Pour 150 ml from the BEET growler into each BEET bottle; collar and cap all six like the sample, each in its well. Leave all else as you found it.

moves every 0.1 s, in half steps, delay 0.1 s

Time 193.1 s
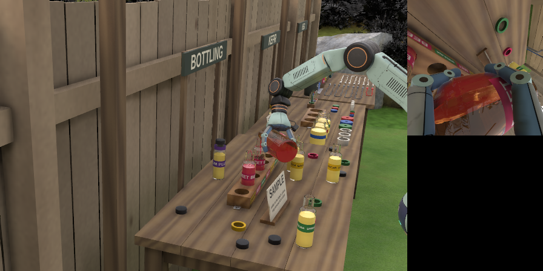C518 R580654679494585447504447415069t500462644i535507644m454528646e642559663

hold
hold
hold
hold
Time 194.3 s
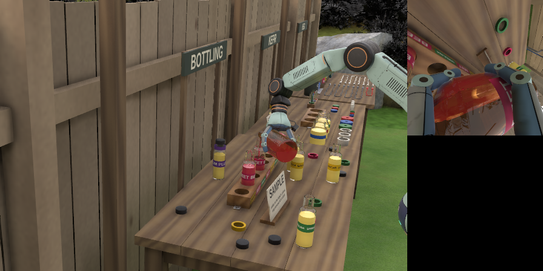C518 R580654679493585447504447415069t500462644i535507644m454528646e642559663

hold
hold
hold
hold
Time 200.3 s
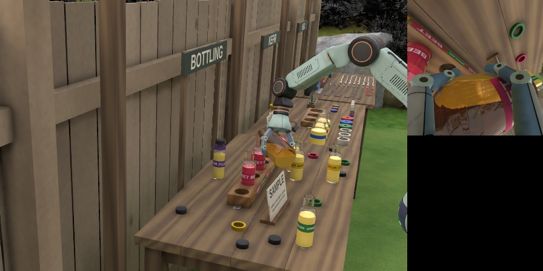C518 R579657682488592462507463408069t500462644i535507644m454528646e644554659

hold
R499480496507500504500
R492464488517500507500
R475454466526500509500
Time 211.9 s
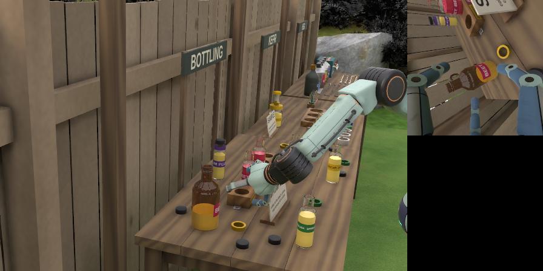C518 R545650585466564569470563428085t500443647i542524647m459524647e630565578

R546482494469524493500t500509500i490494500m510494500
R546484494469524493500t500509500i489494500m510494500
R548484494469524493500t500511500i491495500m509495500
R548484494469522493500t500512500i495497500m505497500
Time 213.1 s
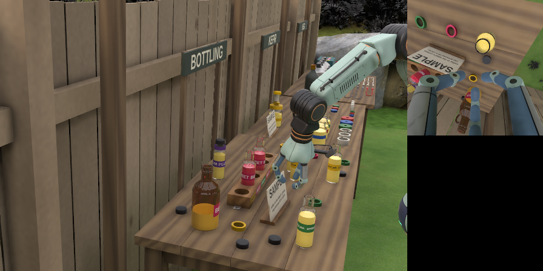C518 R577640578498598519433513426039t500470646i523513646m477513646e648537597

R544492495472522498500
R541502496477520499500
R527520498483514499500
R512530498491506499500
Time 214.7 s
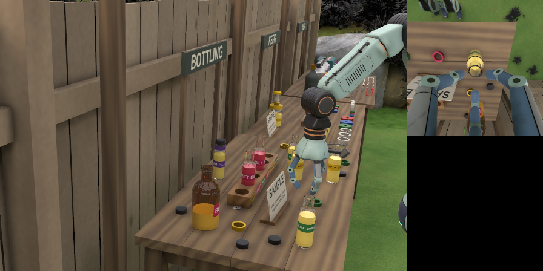C518 R586646577500600500423500436044t500469647i526515647m474515646e652533602

R508538498
R504538499
R502536499
R502530499
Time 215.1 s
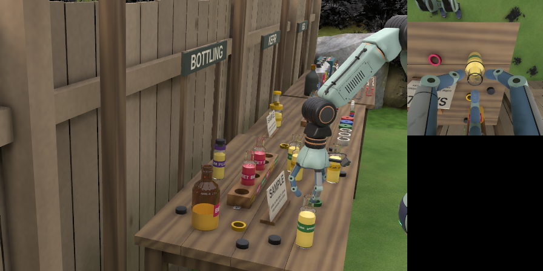C518 R587653576500600500423500436044t500469647i526515647m474515646e649535600

R500518500
R500506500
hold
Rt500506500i495497500m505498500
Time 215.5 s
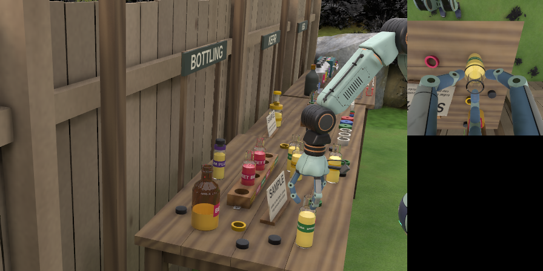C518 R587656576500600500423500436044t500469647i526515647m474515646e648536600

Rt500512500i489494500m510495500
Rt500512500m510494500
Rt500502499i496498499m503498499
Rt500508496i489494494m510494495
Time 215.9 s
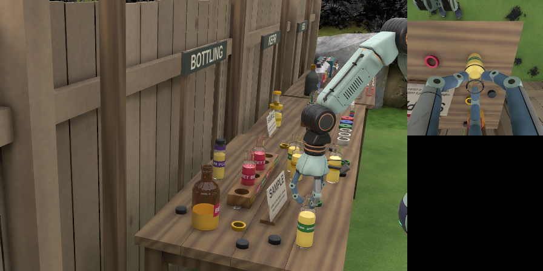C518 R587656576500600500423500436028t500478647i519511647m481511647e648536600

Rt500515492i480488488m518489489
Ri483489490m517490491
Rt500514494
Rm515491492
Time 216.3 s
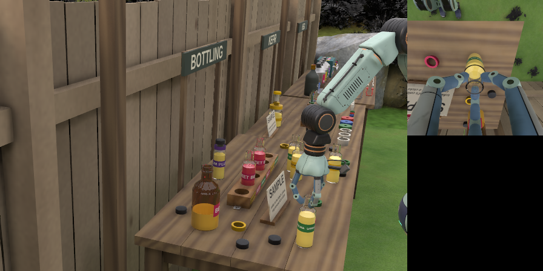C518 R587656576500600500423500436025t500479646i517510646m483510645e648536600

hold
hold
hold
hold
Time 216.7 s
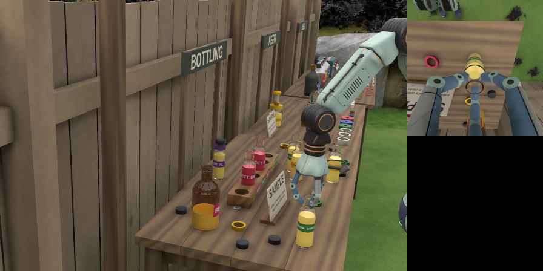C518 R587656576500600500423500436025t500479646i517510646m483510645e648536600

hold
hold
R500476506
R498454515
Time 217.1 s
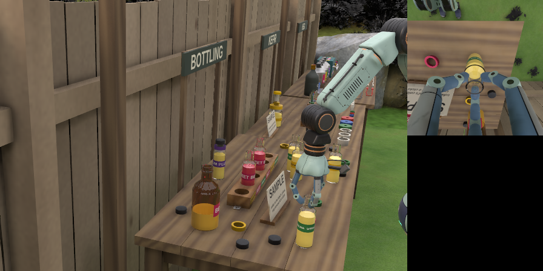C518 R587654577500600500423500436025t500479646i517510646m483510645e649535601

R493436533
R487420548t500515493i484488490m516490491
R486412557t500517492i481487488m519489489
R486412563t500519491i479485486m521487487
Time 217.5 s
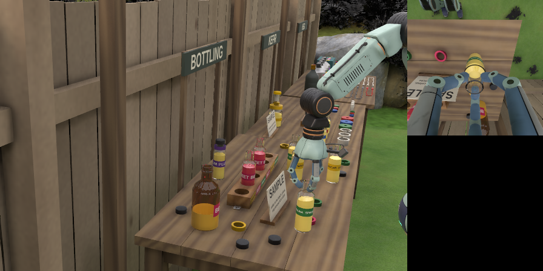C518 R585641584500600499423499436025t500479646i517510646m483510645e656530607

R490420570t500520490i478485485m522487486
R494430575
R497444587
R503458597
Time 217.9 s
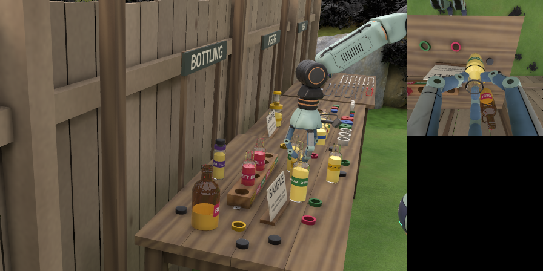C518 R583624600500600499423499436024t500479646i517509646m483510645e662526613

R508474602
R513486603
R509494604
R503498604m520486487
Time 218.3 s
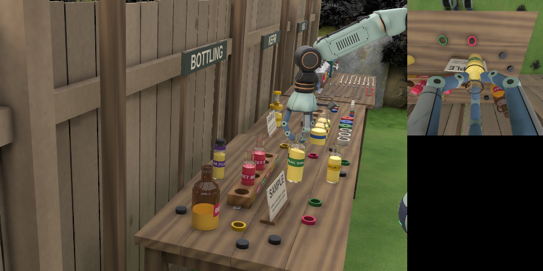C518 R586619625500600499423499436024t500479646i518509646m484510645e666524620

R490500605
R479500603
R468500600
R461500598
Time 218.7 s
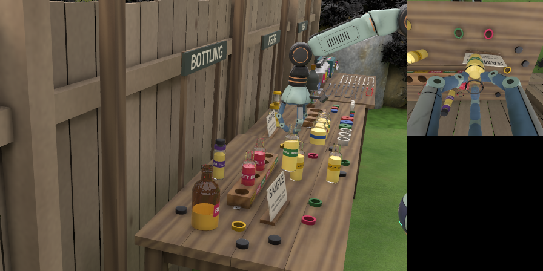C518 R583620645500600499423499436024t500479646i517509646m483510645e660528627

R451500592
R445500592
R445504588
R447512587
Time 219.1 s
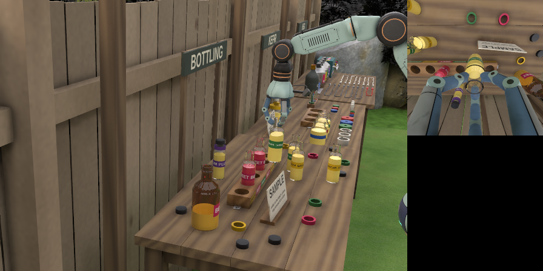C518 R572620666500600499423500436024t500479646i517509646m483510645e648538637

R450530582
R456550576
R467568562
R478576544
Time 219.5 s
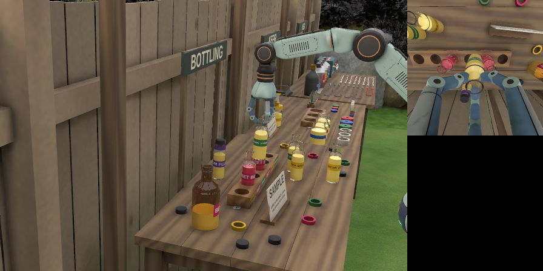C518 R562628683501600499423500436024t500479646i517509646m483510645e637553647

R487566527
R495546512
R499520502
hold
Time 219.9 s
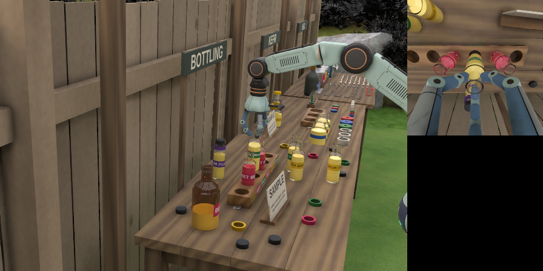C518 R559641689500600499423500436024t500479646i517509646m483510645e634559650

R500498500i479484486m520486487
hold
hold
R503502497502500499500
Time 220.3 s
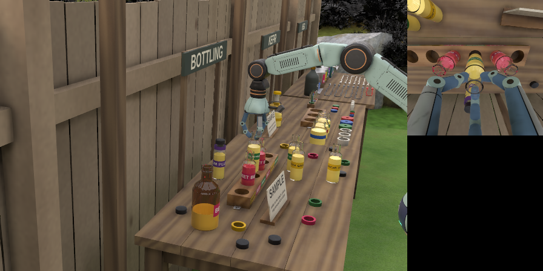C518 R559641689500600499423500436024t500479646i518509646m483510645e634559650

R505506496
R507506496502500499500
R505506496
R501508498
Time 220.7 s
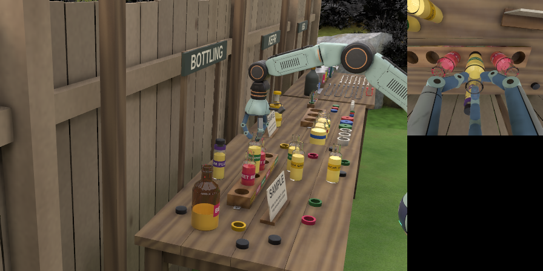C518 R560643688501600501423501436024t500479646i518509646m483510645e634558649

R500510500
R500510500
R502510499
R502510499t500521489m519485487
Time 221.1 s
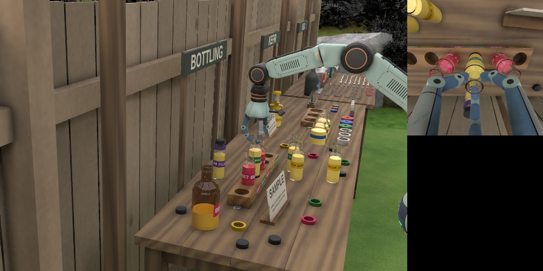C518 R560645688500600501423501436024t500479646i518509646m483510645e634559649

R500510500
R500510500
R500510500
R500510500
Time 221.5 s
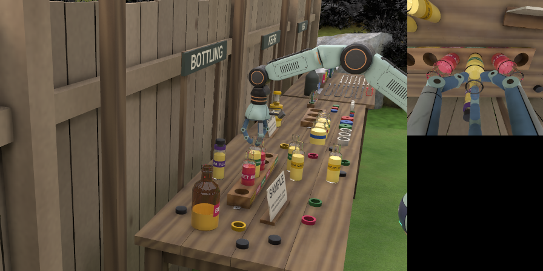C518 R560648688501600501423501436024t500479646i518509646m483509645e634560650

R500508500
R500508500
R500508500
R500508500
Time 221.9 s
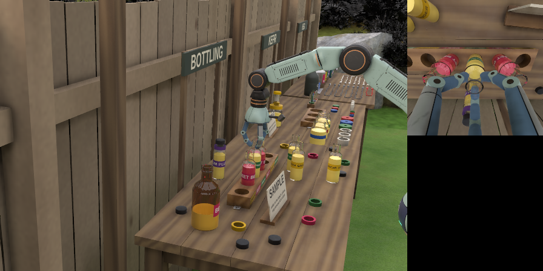C518 R560650688501600501423501436024t500479646i518509646m483509645e633560650

R500510500
R500510500
R500510500
R502510499
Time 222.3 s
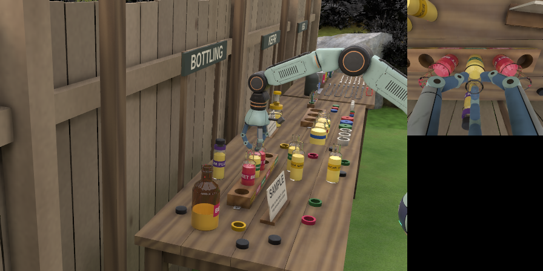C518 R560653688501600501423501436024t500479646i518509646m483509645e632561650

R502508499
hold
R500500500
hold
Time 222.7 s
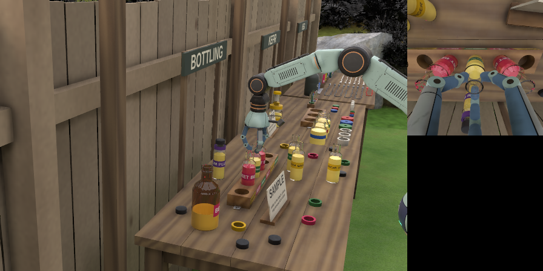C518 R560654688500600501423501436024t500479646i518509646m483509645e632562650

hold
R500502500t500513494i487490492m512491493
Rt500502499i498498499m502498499
Rt500498500i501501500m499501500
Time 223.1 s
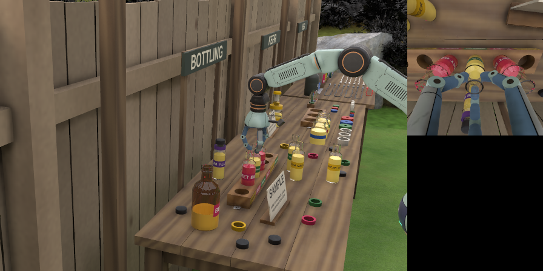C518 R560654688500600501423501436025t500478646i518509646m483510645e632562650

Rt500497500i503502500m497502500
Rt500493500i507504500m494504500
Rt500492500i508505500m492504500
Rt500495500i506504500m492504501
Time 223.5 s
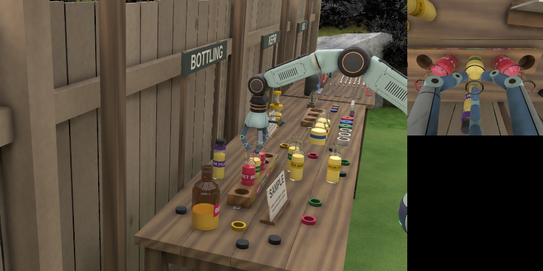C518 R560654688501600501423501436036t500473646i522512646m478513645e632562650

Ri502502500m496502501
Ri500501501m499501501
hold
R502492499
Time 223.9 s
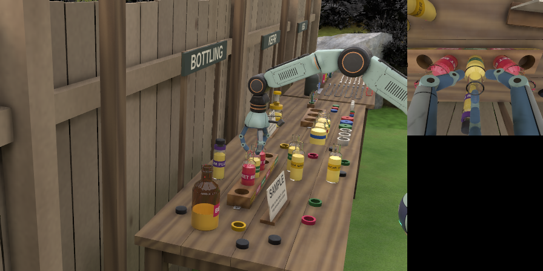C518 R560654688500600501423501436045t500469646i526515646m473515646e632562650

R504472501
R516456504
R540458509
R567468515
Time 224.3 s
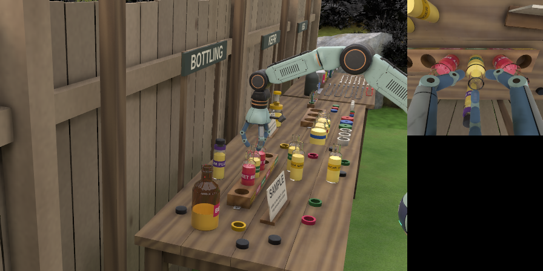C518 R563648689500600501423501436045t500469646i526515647m473515646e636556650

R591474522
R604480525
R606486524
R608490524
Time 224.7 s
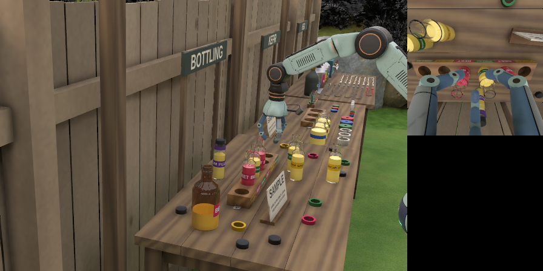C518 R583643693500600501423500436045t500469646i526515647m473515646e650542649

R608494525
R608494525
R608494525
R606496524
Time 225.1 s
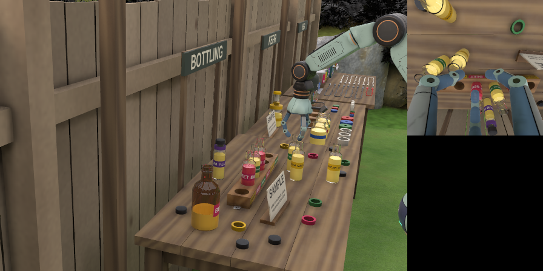C518 R607641699500600501423500436045t500469646i526515647m473515646e663532648

R606500524
R608504524499500498500
R606508524
R591510522
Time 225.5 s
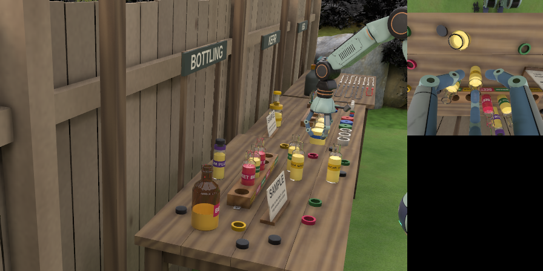C518 R631642704500600500423500436045t500469646i526515647m473515646e674528648

R570510516
R543508510
R518504503
R504502501
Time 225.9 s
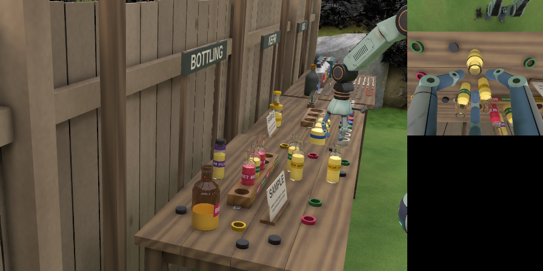C518 R644644707500600500423500436045t500469646i526515647m473515646e677526648

hold
hold
hold
R501514498
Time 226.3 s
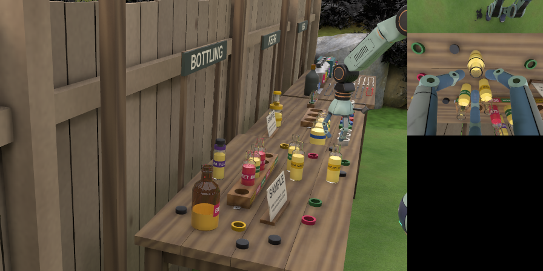C518 R644644707500600500423501436045t500469646i526515647m473515646e677527648

R501530496498500501500
R501540498
R502542499
R500536500
